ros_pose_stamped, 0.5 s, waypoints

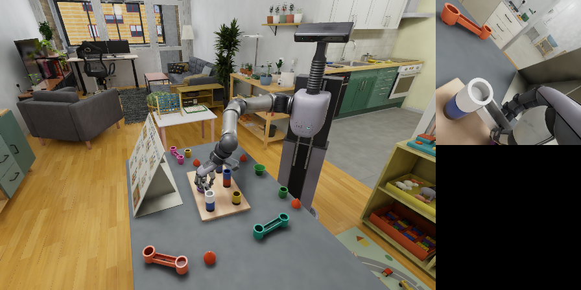R 656 -255 85, 0 -1 -100, 75 -66 0, 16, tips 13 23 105, 19 52 106, 6 52 105, -9 36 47. Base. Camera 1173 122 636, -74 -46 -49, -52 85 0
pose: {position: {x: 0.6557, y: -0.2552, z: 0.0850}, orientation: {x: 0.912, y: 0.411, z: -0.001, w: 0.003}}
gripper: {position: 0.0164}
thumb: {thumb_x: 0.0130, thumb_y: 0.0233, thumb_z: 0.1045}
index: {index_x: 0.0193, index_y: 0.0521, index_z: 0.1056}
middle: {middle_x: 0.0056, middle_y: 0.0525, middle_z: 0.1051}
ring: {ring_x: -0.0091, ring_y: 0.0359, ring_z: 0.0469}
base: {forward: 0.0000, left: 0.0000, turn_left: 0.000}

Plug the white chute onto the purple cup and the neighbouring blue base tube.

pose: {position: {x: 0.6555, y: -0.2553, z: 0.0752}, orientation: {x: 0.912, y: 0.411, z: -0.002, w: 0.003}}
gripper: {position: 0.0014}
thumb: {thumb_x: 0.0149, thumb_y: 0.0431, thumb_z: 0.0979}
index: {index_x: 0.0176, index_y: 0.0405, index_z: 0.1022}
middle: {middle_x: 0.0049, middle_y: 0.0434, middle_z: 0.1016}
ring: {ring_x: -0.0091, ring_y: 0.0360, ring_z: 0.0468}
